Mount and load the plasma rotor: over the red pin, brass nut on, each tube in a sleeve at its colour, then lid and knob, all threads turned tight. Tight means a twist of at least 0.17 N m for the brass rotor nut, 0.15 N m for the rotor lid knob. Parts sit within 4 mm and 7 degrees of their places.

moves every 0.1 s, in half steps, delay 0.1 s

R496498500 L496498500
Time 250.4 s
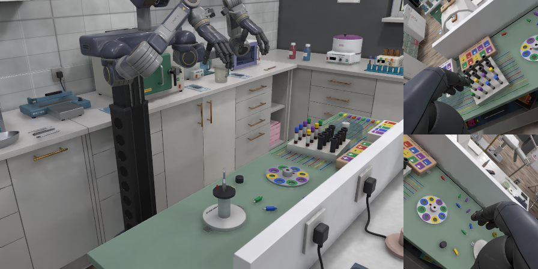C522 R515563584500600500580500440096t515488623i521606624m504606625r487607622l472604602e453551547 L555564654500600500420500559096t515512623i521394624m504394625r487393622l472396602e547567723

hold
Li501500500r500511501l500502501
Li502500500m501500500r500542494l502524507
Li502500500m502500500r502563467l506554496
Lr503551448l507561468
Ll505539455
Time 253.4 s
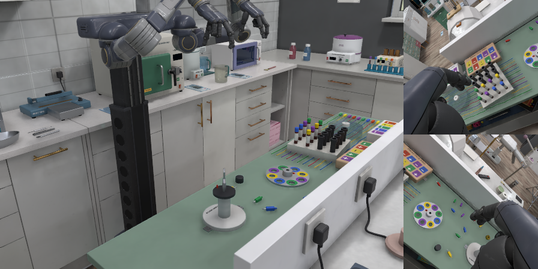C522 R515546584500600500580500440096t515488623i523606624m506606625r490540566l479539560e453534547 L555547654500600500420500559096t515512623i523394624m506394625r490460567l479461560e547550723

hold
hold
B501499500
B507495501
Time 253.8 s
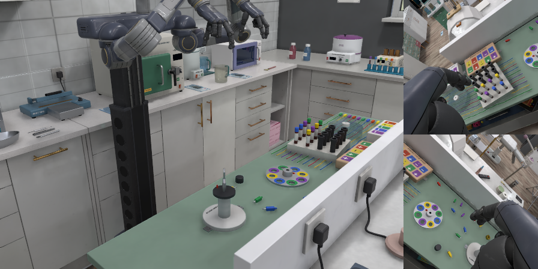C522 R515545584500600500580500440096t515488623i523606624m506606625r490540566l479539560e453534547 L555547654500600500420500559096t515512623i523394624m506394625r490460567l479461560e547549723

B517488503
B528481505
B537475507
B543470508
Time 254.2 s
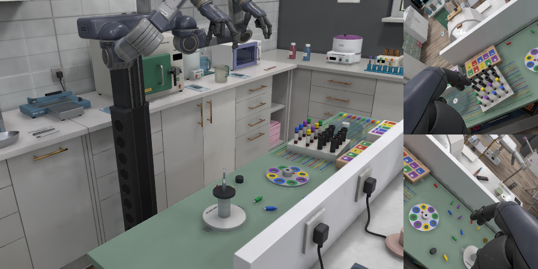C522 R520545574500600499581500441096t515488623i523606624m506606625r490540566l479539560e459534534 L559546644500600500419500558096t515512623i523394624m506394625r490460567l479461560e551549712

B547468508
B547468508
B544470508
B538473508
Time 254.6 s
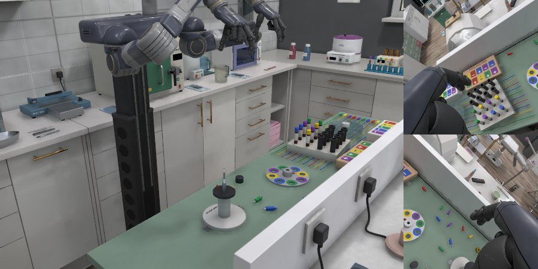C522 R531546550500600500583500444096t515488623i523606624m506606625r490540566l479539560e471534511 L569547621500600500417499556096t515512623i523394624m506394625r490460567l479461560e558549691

B530479506
B521486504
B510493502
hold
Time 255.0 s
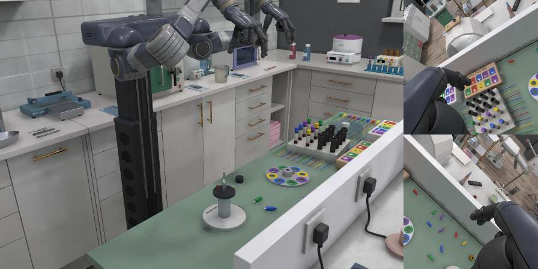C522 R537546540500600500583500445096t515488623i523606624m506606625r490540566l479539560e476534500 L573547611500600501416499555096t515512623i523394624m506394625r490460567l479461560e561549682

hold
hold
hold
hold
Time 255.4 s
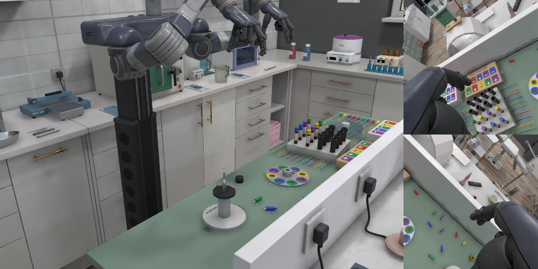C522 R536545542500600500583500445096t515488623i523606624m506606625r490540566l479539560e476534500 L572546614500600500416500555096t515512623i523394624m506394625r490460567l479461560e561549682

hold
hold
hold
hold
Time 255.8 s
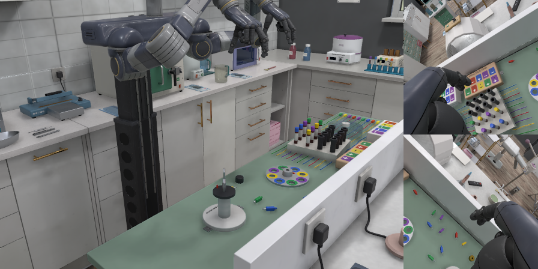C522 R536545541500600500583500445096t515488623i523606624m506606625r490540566l479539560e476534500 L573547612500600500416500555096t515512623i523394624m506394625r490460567l479461560e561549682

R509526507500502500500t500502501i500497501m500498500e494498497
R523560507500504500500t500510501i500487501m500490500e493502495
R533580508500506500500t500511501i500485501m500488500e496502497
R538590511500506500500t500514501i501489500m500488500e508514499
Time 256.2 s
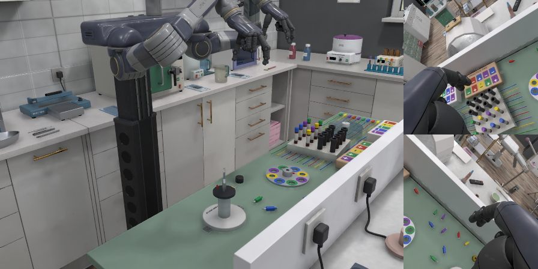C522 R541557543500600500582500442084t515496624i523593626m506598625r490540566l479539560e475534500 L572546613500600500416500555096t515512623i523394624m506394625r490460567l479461560e561549682

R538594515500506498500t500512500i501490500m500488500e525532505
R538596515500506498500t500512500i500489500m500488500e531542508
R536596516500506500500t500502500i499500500m500497500e531544510
R538594513500506500500t500512499i499495499m500495499r500500499l500500499e532546512
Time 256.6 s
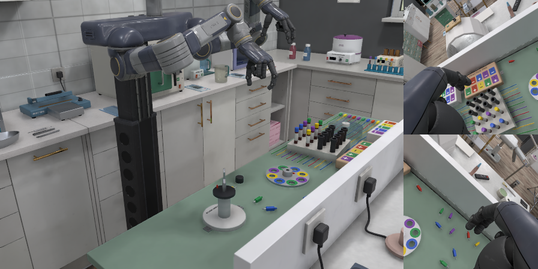C522 R550579546499600500579500439060t515509625i523583626m506585625r490540566l479539560e482542502 L573547613500600500416500555096t515512623i523394624m506394625r490460567l479461560e561549682

R538594513500506498500t500502500i500497500m500497500r500500499l500499500e532546516
R538594513500508498500t500504500m500495500r499500500l501500500e533548520
R538594513500506498500t500509499i500495500m500494500r500500499
R538594513500506498500t501525496i499488499m500488498r500500497l500501498
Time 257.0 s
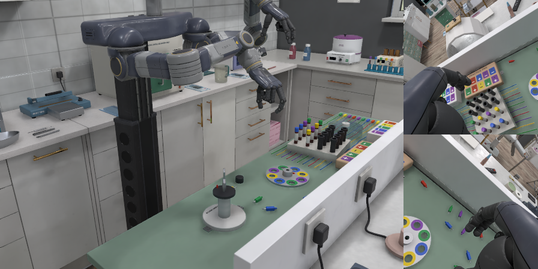C522 R560600549500600500576500435050t515515624i523579626m506580625r490540566l479539559e489552506 L573547613500600500416500555096t515512623i523394624m506394625r490460567l479461560e561549682

R538594513500506498500t500499500i500501500m501500500r500500501l500500501
R538594513500506498500m500504501l500500501
R538594513500506500500m500506501r500500502
R538594513502508500500
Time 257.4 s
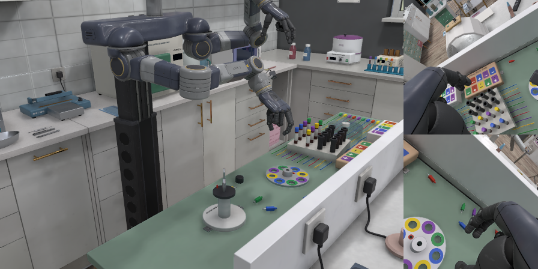C522 R569622552499600499573500431049t515516624i523580626m506580625r490540566l479539560e496565514 L573546613500600500416500555096t515512623i523394624m506394625r490460567l479461560e561549682

R538594513502508498500e523542543
R538592511500506498500t500499500
R530584510500504498500
R519574508500504498500
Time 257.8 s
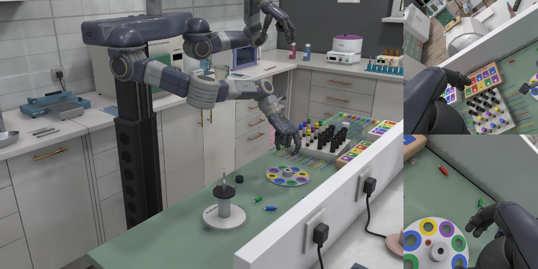C522 R578643555499600500570500428051t515514624i523580626m506580625r490540566l479539560e500575524 L573547613500600500416500555096t515512623i523394624m506394625r490460567l479461560e561549682

R510556503
R502540500
R500520498
R498504500
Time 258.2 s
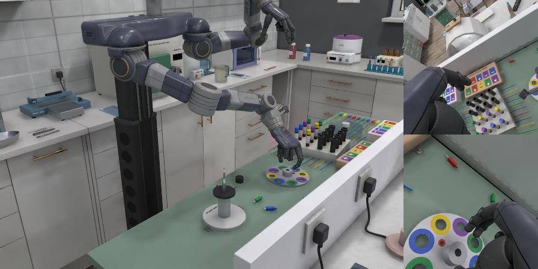C522 R579653555500600500569500427051t515514624i523580626m506580625r490540566l479539560e501580528 L573546613500600500416500555096t515512623i523394624m506394625r490460567l479461560e561549682

Re502494502
hold
hold
hold
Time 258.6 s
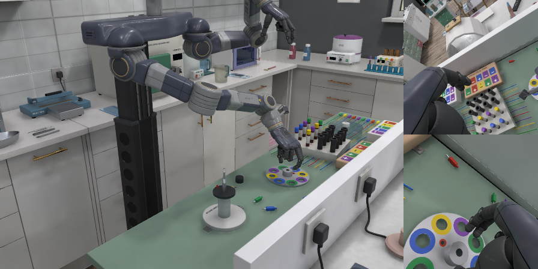C522 R580653556500600500569500427051t515514624i523580626m506580625r490540566l479539560e501580528 L573547613500600500416500555096t515512623i523394624m506394625r490460567l479461560e561549682

R496498499
R496508499
R494526499
R494536501t500505500i500495500m500495500
R496534500
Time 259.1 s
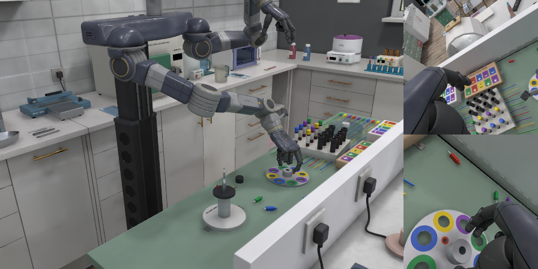C522 R579658556500600500569500427050t515515624i523579626m506579625r490540566l479539560e501582529 L573546613500600500416500555096t515512623i523394624m506394625r490460567l479461560e561549682

R496524500t500505500i500495500m500495500
Rt500504500i500494500m500495500
Rt500504500m500495500
Rt500504500i500494500m500495500
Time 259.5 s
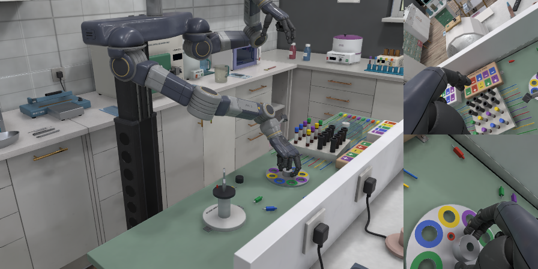C522 R579661556500600500569500427037t515520624i523572626m506572625r490540566l479539560e500584530 L573546613500600500416500555096t515512623i523394624m506394625r490460567l479461560e561549682

Rt500504500i500494500m500495500
Rt500504500i500494500m500495500
Rt500501500i500498500m500499500
Rt501513497i499494498m500495498r500500498l500500499
Rt502526492i499488496m500490496r500500497l500500497
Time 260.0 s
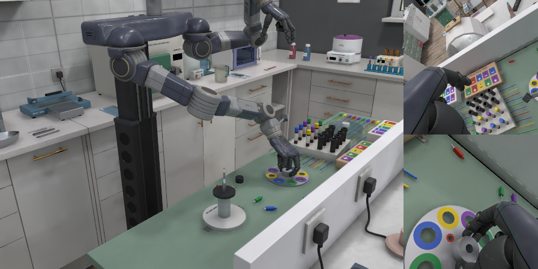C522 R579661556500600500569500427031t515522625i524568626m506569626r490540566l479539560e500584530 L573546613500600500416500555096t515512623i523394624m506394625r490460567l479461560e561549682

Rt503534487i498483494m499485493r500500497l501500497
R498498498r500500497
R498498498t503533488i497481494m499484494r500500497l501501498
Rt504532488r500500497l501500498
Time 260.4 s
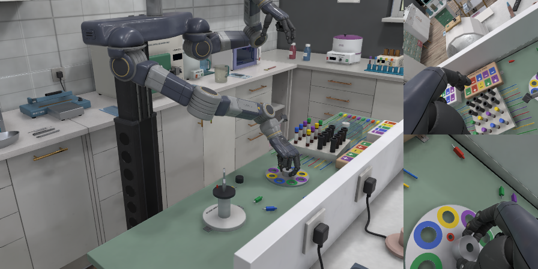C522 R579661556500600500569500427027t515525624i524568625m505567624r490540562l479539557e500584530 L573547613500600500416500555096t515512623i523394624m506394625r490460567l479461560e561549682

R496496497r500500497l500500498
Rr500500497l500500498
R496496499
Rt504533488r500501498l500501498
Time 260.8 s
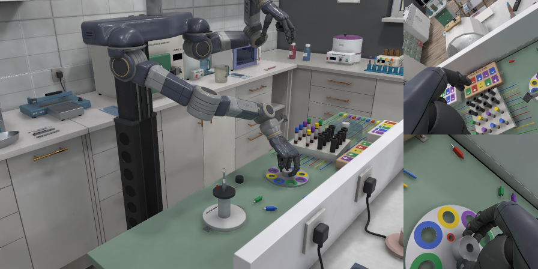C522 R579661555500600500569500427027t515525624i523567625m505567625r490540559l479540554e500584530 L573547613500600500416500555096t515512623i523394624m506394625r490460567l479461560e561549682

hold
hold
R496488500500498500500r500501499l500501498
R496476500500496500500e501484490
R496460497500490500500e499474478
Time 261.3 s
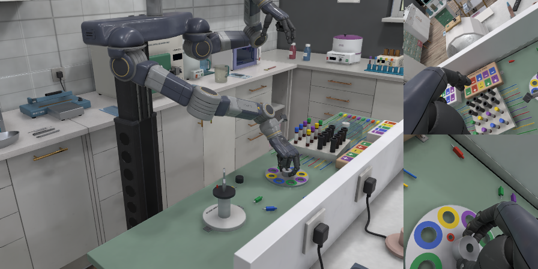C522 R579660556500600500569500428027t515525624i523567626m505567625r490541557l478541551e500583529 L573547613500600500416500555096t515512623i523394624m506394625r490460567l479461560e561549682

R493444493500484500500m501485494r499501499e494472466
R486432488500478500500e484468452
R479426480500472500500e475464441
R468434470500468500500e461468432
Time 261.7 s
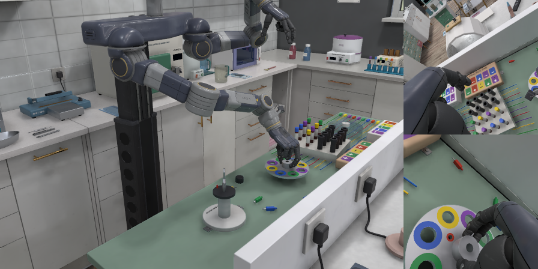C522 R577647554500600500579500439027t515525624i523567625m506567625r490542556l478542551e496576518 L573547613500600500416500555096t515512623i523394624m506394625r490460567l479461560e561549682

R459446461502466500500e449468426
R452458454502464500500e436474425
R449464450500462500500e431472430
R449466450500462500500e428474438
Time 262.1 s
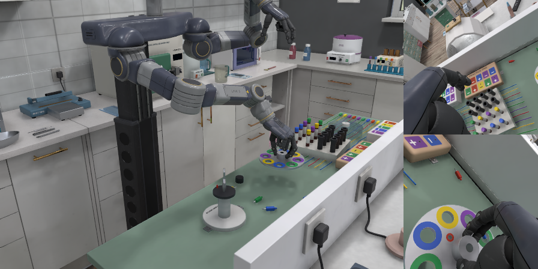C522 R568637544500600500593500462027t515525624i523567625m507567625r490542556l478542551e482569501 L573546612500600500416500555096t515512623i523394624m506394625r490460567l479461560e561549682

R449466450500464500500e425470445
R450464452500464500500e421468451
R448466452500464500500e422468459
R450466452502464500500e421468465
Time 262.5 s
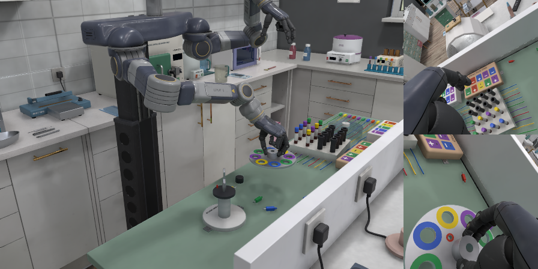C522 R557630533500600500599500490027t515525624i523567625m507567625r490542556l478542551e465562490 L573546612500600500416500555096t515512623i523394624m506394625r490460567l479461560e561549682

R449466450500464502500e428472475
R449464450500464502500e431476480
R449466450500462500500e430488484
R449466450500462500500
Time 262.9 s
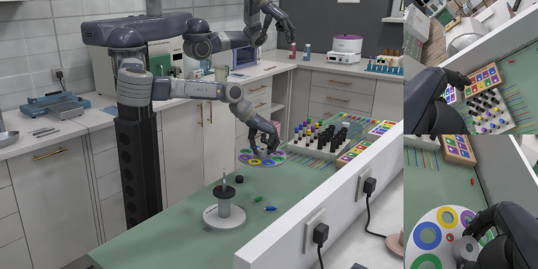C522 R546623522500600500598500517027t515525624i523567625m507567625r490542556l478542551e448557485 L573546612500600500416500555096t515512623i523394624m506394625r490460567l479461560e561549682

R450466452500462500500
R450466454500462500500
R450466452500462500500
R450466452500462500500e472514501
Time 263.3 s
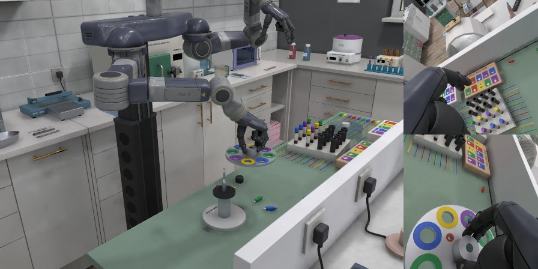C522 R535616511501600500590500544027t515525624i523567625m507567625r490542556l478542551e435562485 L572546612500600500416500555096t515512623i523394624m506394625r490460567l479461560e561549682

R450466454500462502500t505533488r500501499e476502501
R450466454500462502500e488502501
R450466452500464500500e492500501
R452472454500464500500e496496500
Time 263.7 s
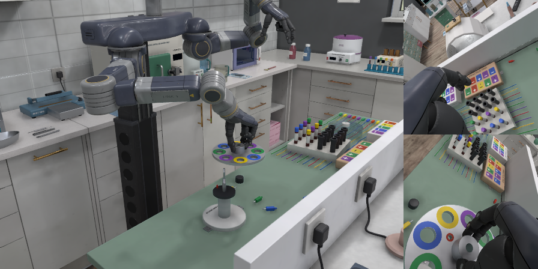C522 R524608500501600500573499568027t515525624i523567626m507567625r490543556l478542551e430563485 L572546612500600500416500555096t515512623i523394624m506394625r490460567l479461560e561549682

R454478457498464502500e504494500
R466500468498466502500e514498498
R477522479500470502500e518512500
R487532490500478502500e520514500
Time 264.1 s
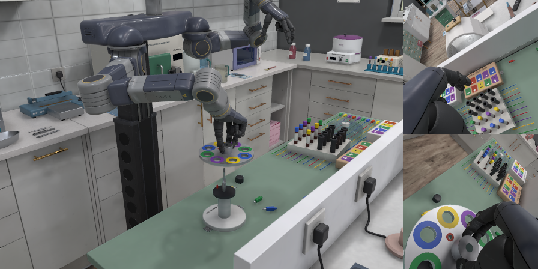C522 R516607491501600500553500585027t516525624i523567626m507567625r490543556l478542550e432564485 L572547612500600500416500555096t515512623i523394624m506394625r490460567l479461560e561549682

R494532497498486500500e514512500
R498520502e508510501
Re508500499
hold
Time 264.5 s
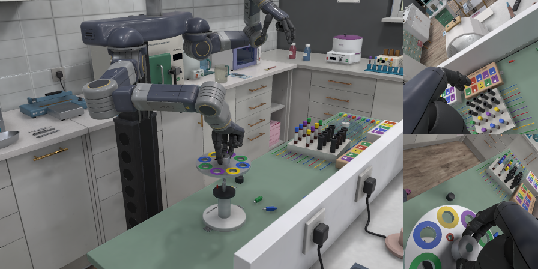C522 R515613490500600500545500589027t516525624i523567626m507567625r490543556l478542550e433566485 L572546612500600500416500555096t515512623i523394624m506394625r490460567l479461560e561549682

hold
hold
hold
R497498504
hold
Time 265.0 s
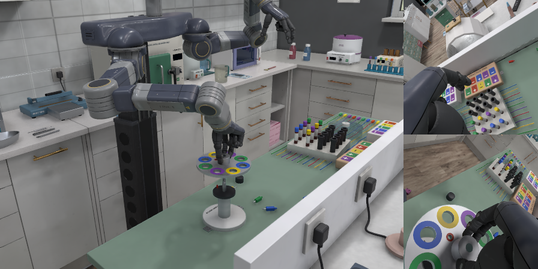C522 R515613490500600500545500589027t516525624i523567626m507567625r490543556l478542550e433565485 L572546612500600500416500555096t515512623i523394624m506394625r490460567l479461560e561549682

hold
R498496502
hold
hold
R500508502
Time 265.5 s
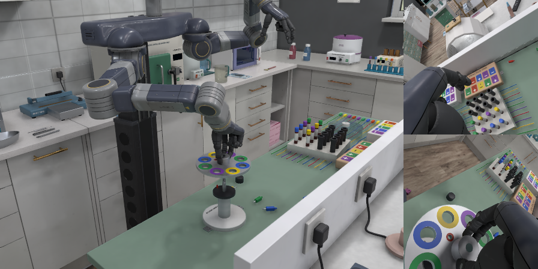C522 R515613490500600500546500589027t516525624i523567626m507567625r490543556l478542550e433566485 L572546612500600500416500555096t515512623i523394624m506394625r490460567l479461560e561549682

R502520502
R500532502
R498536502
R498532502
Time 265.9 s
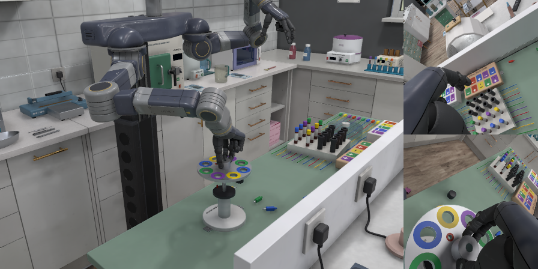C522 R515619490500600500545500589027t516525624i523567626m507567625r490543556l478542550e433570486 L572546612500600500416500555096t515512623i523394624m506394625r490460567l479461560e561549682

R498522502
R498510502e506498499
hold
hold
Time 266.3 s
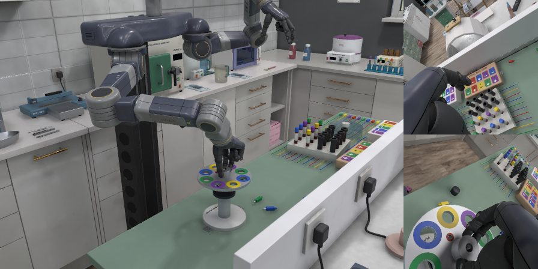C522 R515624490500600500545500589027t516525624i523567626m507567625r490543556l478542550e433571486 L572546612500600500416500555096t515512623i523394624m506394625r490460567l479461560e561549682

R498496502500502500500
hold
hold
hold
